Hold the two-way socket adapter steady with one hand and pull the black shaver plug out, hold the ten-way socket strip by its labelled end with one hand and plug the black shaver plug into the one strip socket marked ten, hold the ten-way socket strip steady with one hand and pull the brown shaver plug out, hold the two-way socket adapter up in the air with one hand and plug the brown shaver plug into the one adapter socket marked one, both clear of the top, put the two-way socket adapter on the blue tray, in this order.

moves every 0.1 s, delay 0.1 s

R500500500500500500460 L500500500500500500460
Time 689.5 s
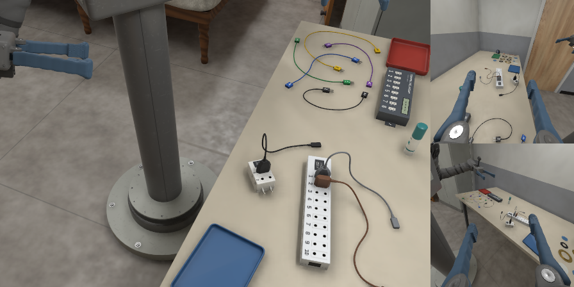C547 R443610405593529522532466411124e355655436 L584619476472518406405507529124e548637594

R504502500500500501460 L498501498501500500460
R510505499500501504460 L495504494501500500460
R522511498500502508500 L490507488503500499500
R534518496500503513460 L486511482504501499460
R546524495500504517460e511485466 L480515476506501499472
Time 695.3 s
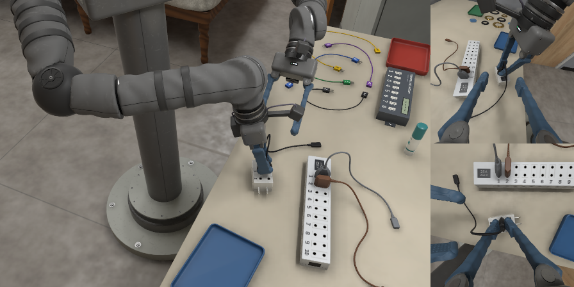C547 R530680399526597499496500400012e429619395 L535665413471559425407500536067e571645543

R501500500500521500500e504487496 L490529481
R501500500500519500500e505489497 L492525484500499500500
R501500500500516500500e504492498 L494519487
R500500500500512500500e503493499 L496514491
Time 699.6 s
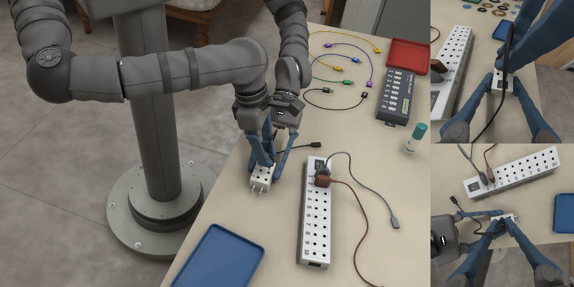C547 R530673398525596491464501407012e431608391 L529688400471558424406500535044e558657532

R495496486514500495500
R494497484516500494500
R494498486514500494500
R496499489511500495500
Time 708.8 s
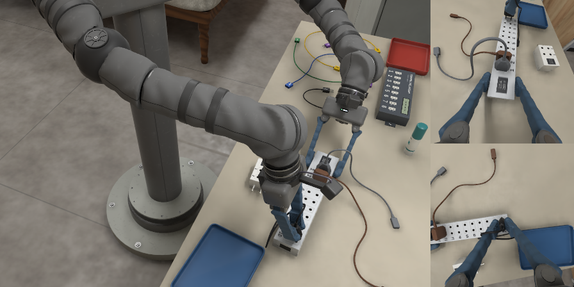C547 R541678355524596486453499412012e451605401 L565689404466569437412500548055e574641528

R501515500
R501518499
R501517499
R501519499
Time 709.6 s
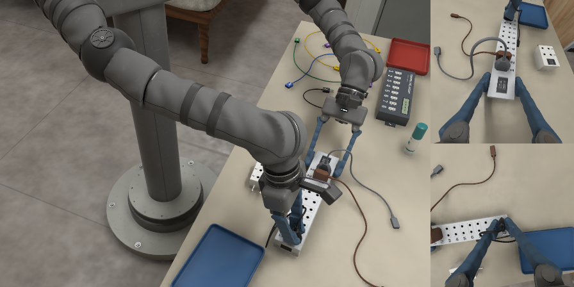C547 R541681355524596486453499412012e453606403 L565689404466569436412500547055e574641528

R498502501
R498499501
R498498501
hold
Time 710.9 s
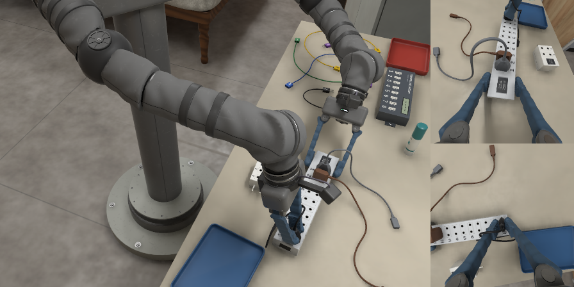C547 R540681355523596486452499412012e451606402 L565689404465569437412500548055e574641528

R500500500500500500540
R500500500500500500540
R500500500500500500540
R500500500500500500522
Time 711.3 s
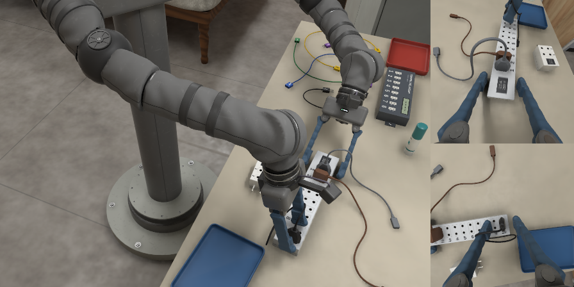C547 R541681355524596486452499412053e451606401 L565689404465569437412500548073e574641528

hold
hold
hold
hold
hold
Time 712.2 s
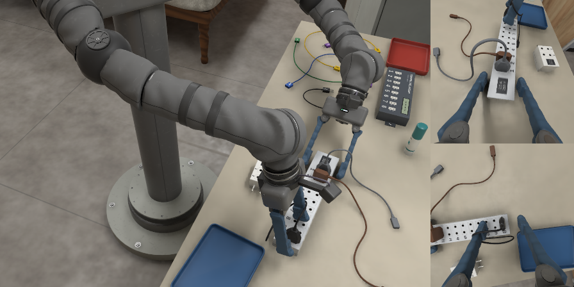C547 R540680355524596486452499412074e451606401 L565689404465569437412500548073e574641527

R481464520505510499500 L491499484
R478465527507515499500 L491501485498500501500
R483471529509520500500 L493501488
R491480527510522500500
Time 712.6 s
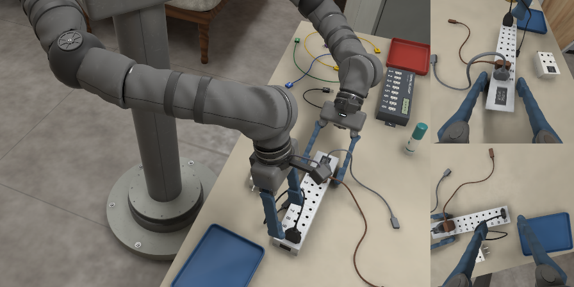C547 R535670360524596487445503417074e440602394 L562688399465568435412500548073e573642523

R499487523511523500500e500501500
R504491520511523499500 L500501499
R506493519511523499500
R507494518511523499500
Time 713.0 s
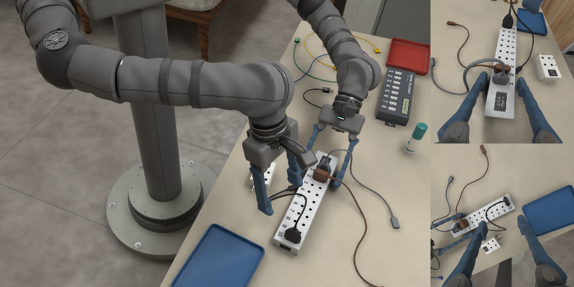C547 R534664368522597492426511434074e438601392 L561689397465567435412500548073e572643522

R507494518511523500500
R508493518510522499500
R508494517510522499500
R509496517510522499500
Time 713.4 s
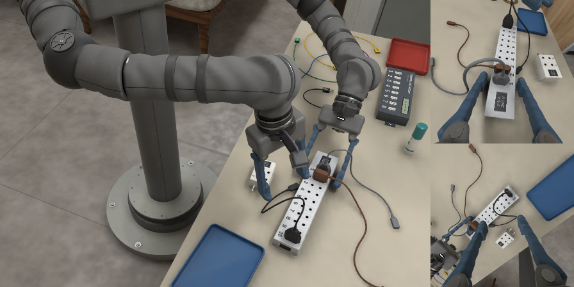C547 R536662374522598498412519456074e440602394 L561689397465567435412500548073e572643522

R511498516510523499500
R513500515510523500500
R515502514510523500500
R516503513510523499500
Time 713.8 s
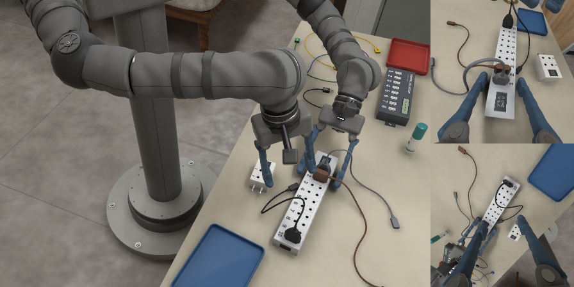C547 R540661379523597504404523485074e444604396 L561689397465567435412500548073e572643522

R517504513510523499500
R518505512510523499500
R518505513510523499500
R518506513509523499500
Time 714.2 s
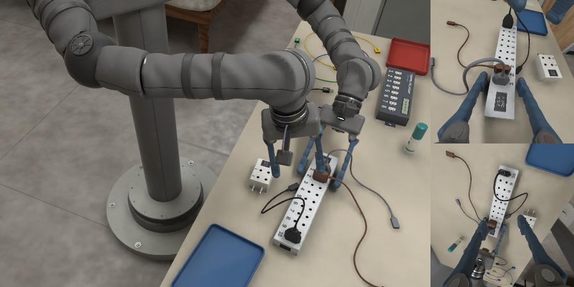C547 R545662383525596509404524513074e449606400 L561689397465567435412500548073e572643522

R517505512509522499500
R517504511508520499500
R514504508507516499500
R510503506505512499500
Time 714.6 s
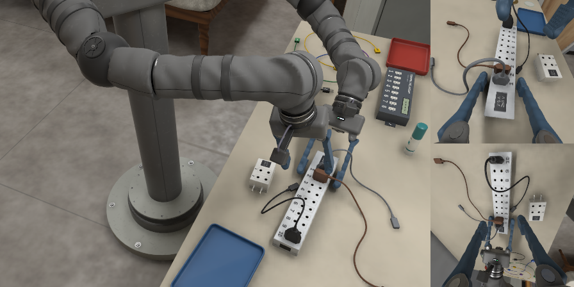C547 R551664387529595512410522538074e452608403 L562689397465567435412500548073e572643522

R506502504503508499500
hold
R502500501501502500500
hold
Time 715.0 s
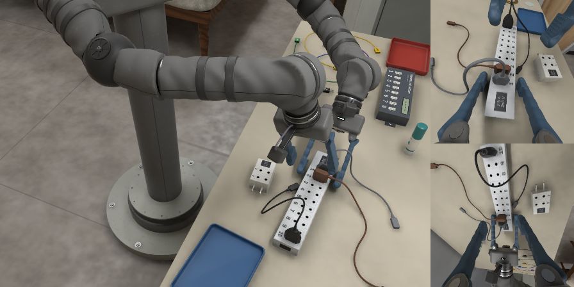C547 R553664389530594512414522546074e453609404 L561689397465567435412500548073e572643522

hold
R500500500
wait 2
L500500500500500500460
L500500500500500500460
L500500500500500500460
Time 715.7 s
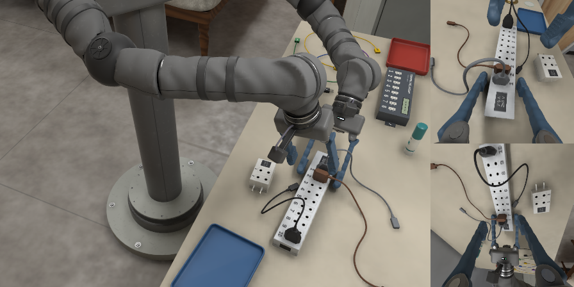C547 R553664389530594513414521547074e453609404 L561689397465567435412500548073e572643522

hold
L500500500500500500460
L500500500500500500490
L500499500499500499490
L499499500498500497490
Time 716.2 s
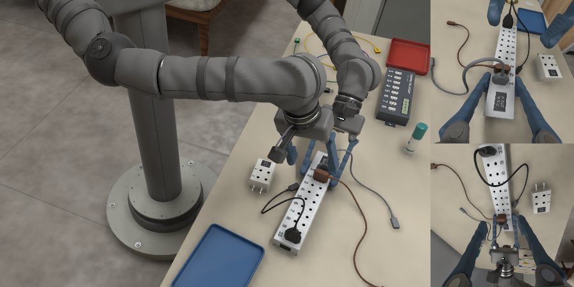C547 R553664389530594513414521547074e453609404 L561689397465567435412500548055e572643522

L499498501496500494500
L498497501494500490500
L498496501493500487500
L498495501492500486500
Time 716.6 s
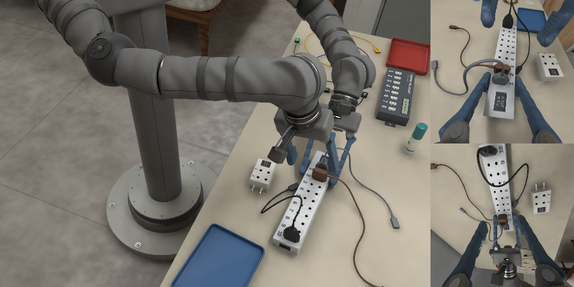C547 R553664389530594513414521547074e453609404 L561688397471567431413511547055e572644525

R501503500 L498495501493500488500
R502509501 L498496501494501490500
R505520502
R507531502
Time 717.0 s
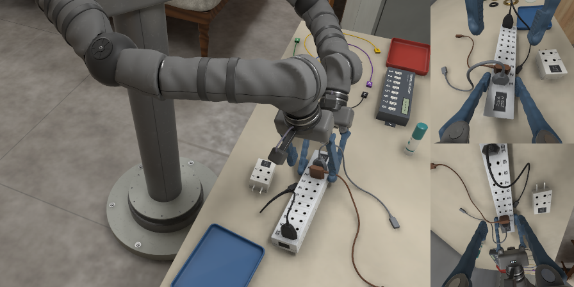C547 R553666389530594513414521547074e454609404 L560687397479565427415524546055e571645528

R509537502 L500498500499500499500
R509538500
R509530502
R509520507
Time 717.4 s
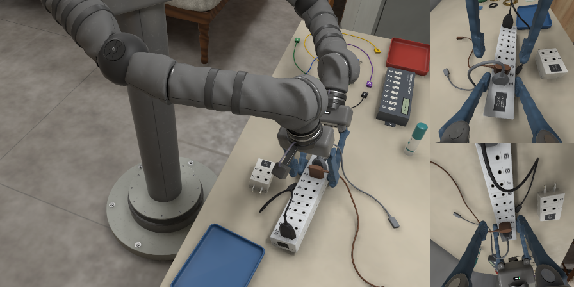C547 R556677389530594513414521547074e457612409 L560687397480565427415526547055e571645528

R510510512
R509503514
R507500512
L500499500499500500500
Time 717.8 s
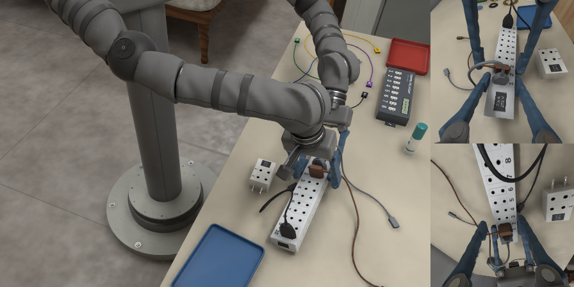C547 R559680392530594513414521547074e461613413 L560687397480565427415526546055e571645528

R502499504500500499500
R501500502
hold
hold
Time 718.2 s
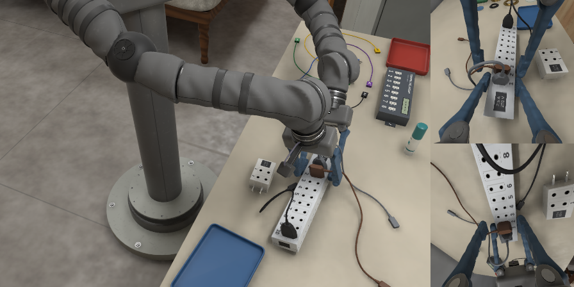C547 R559680394531594513414522547074e461614413 L561687397480565427415526546055e571645529

hold
hold
hold
hold
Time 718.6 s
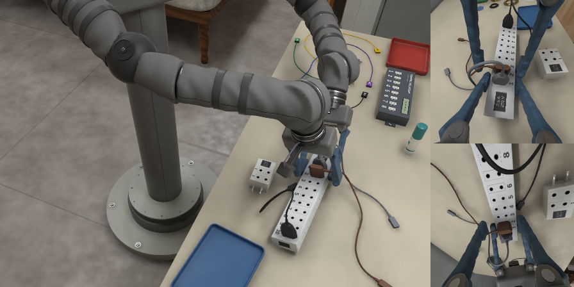C547 R559680394531594513414522547073e460614413 L561687397480565427415526546055e571645529

hold
R501499501500500500460
R502499501500499500460
R502499500500499500460
R501499500500499500460
R500500500500500500460 L500499500
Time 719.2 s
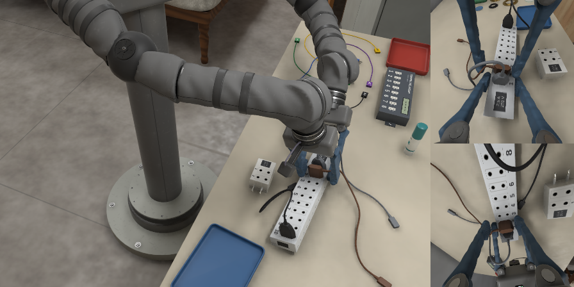C547 R560680394531594513414522547049e461614413 L560687397480565427415526546055e571645529

R500500499500500500490
R501500500500500500490
R501499499500500500490
hold
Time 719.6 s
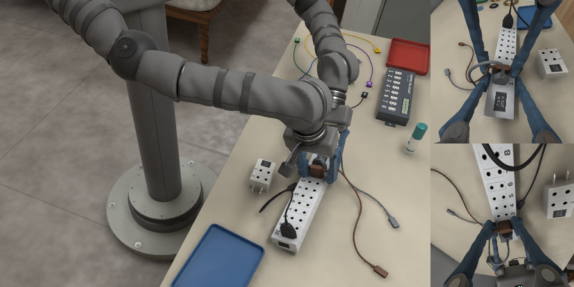C547 R560680394530594514414521546044e462613413 L561687397480565427415526546055e571645529

hold
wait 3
R500498500 L499502501
R500496500 L500504500
R499494501 L500505500
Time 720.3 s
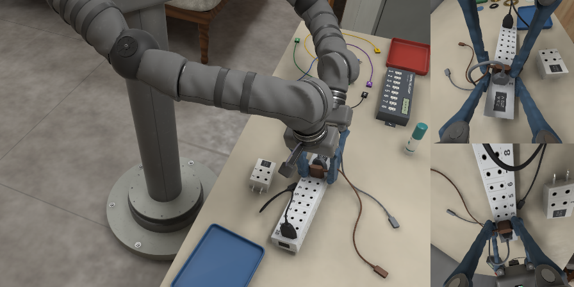C547 R560680394530594514414521546044e462613413 L561687397480565427415526546055e571645529

R499491501 L501506500
R499489502500500499500
R498486502
R498484502 L501506501
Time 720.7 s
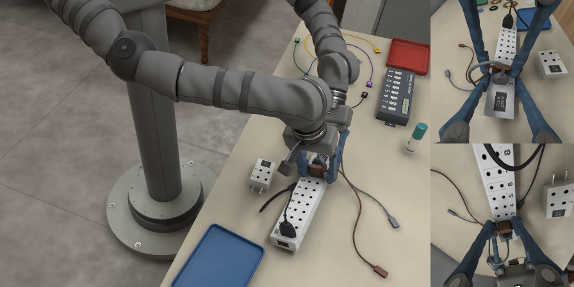C547 R559679394531594513414522547044e460614412 L560686397479564426415527546055e571645529

R497482502 L501505502
R496483501 L499501501
R495485502 L499500501
R495486502 L499499501
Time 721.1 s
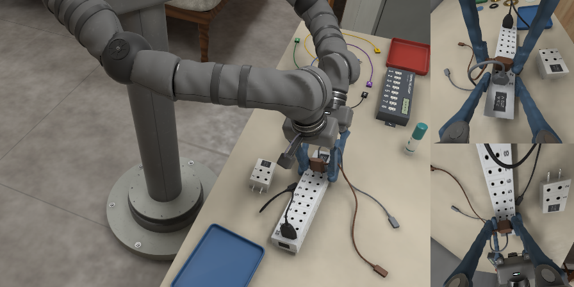C547 R559674394531594513414522547044e459613410 L561687397480565427415526546055e571645528

R497486502 L499499501
R498490501
hold
hold
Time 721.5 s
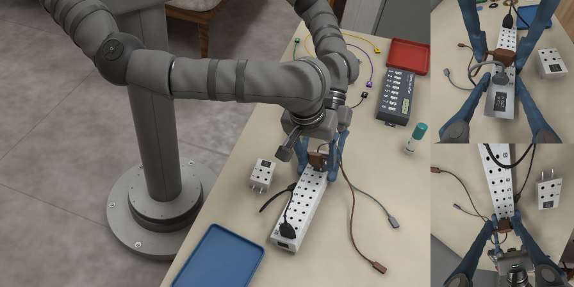C547 R558670395531594513414522547044e457612408 L560687397480565427415526546055e571645529

hold
hold
hold
hold
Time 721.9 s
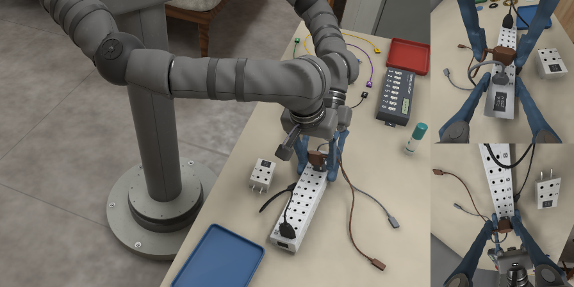C547 R557670395531594513414522547044e457611408 L560687397480565427415526546055e571645529

hold
R500495501 L501500500500500502500
R500488501 L501500500502500505500
R500477500 L502502499504500509500
